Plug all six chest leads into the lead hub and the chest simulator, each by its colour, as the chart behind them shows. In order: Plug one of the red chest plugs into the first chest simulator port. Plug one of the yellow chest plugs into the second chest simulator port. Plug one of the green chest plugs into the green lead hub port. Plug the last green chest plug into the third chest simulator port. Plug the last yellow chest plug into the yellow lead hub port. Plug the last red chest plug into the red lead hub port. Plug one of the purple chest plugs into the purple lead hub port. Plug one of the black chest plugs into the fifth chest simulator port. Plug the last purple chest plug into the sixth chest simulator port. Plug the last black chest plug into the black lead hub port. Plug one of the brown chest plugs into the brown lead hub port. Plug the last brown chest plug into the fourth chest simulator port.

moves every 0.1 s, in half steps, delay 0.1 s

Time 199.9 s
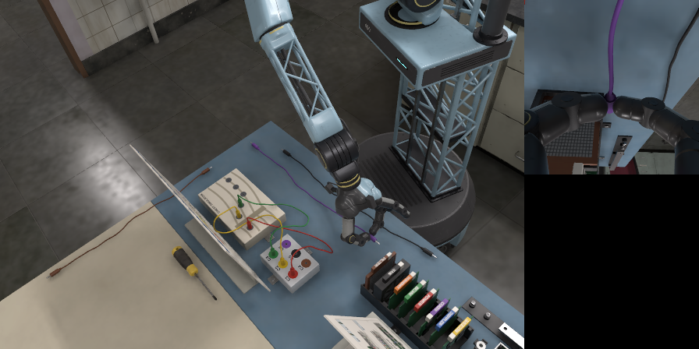C550 R537769419527592471574500567004t500484658i530607669m500511661r470607669e483634523

R464454500514486533500t500510494i500497502r500497502
R462462502514488533500i500497502m500484490r500497502e562432466
R462468502514488535500e564440464
R458474503514488535500t500511493i500497501m500482489r500497502e558454464
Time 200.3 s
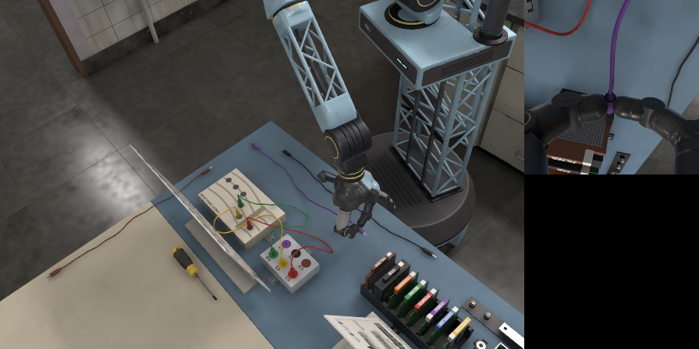C550 R529760419506598481565510575004t500484658i530604672m500511661r470604672e495618517

R454478505514488533500
R452482505514488533500t500512493i500497502m500481488r500497502
R452486505516488535500t500513492i500497502m500480487r500496502
R452490505516488535500
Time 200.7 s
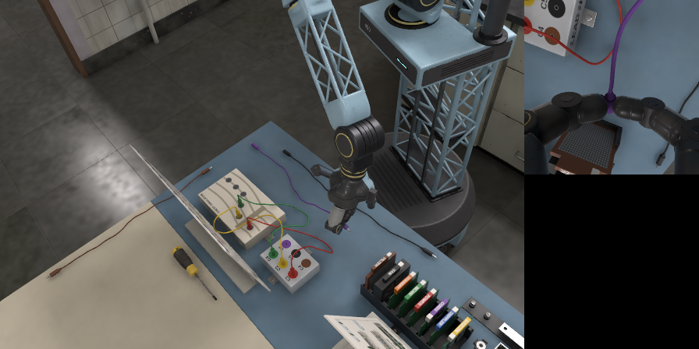C550 R518755421481598491553518583004t500484658i530600674m500511661r470600674e508609509

R450494505516488533500i500496502m500479486r500497501
R448496505516488533500r500497501
R448498505516488533500
R448498505518488533500
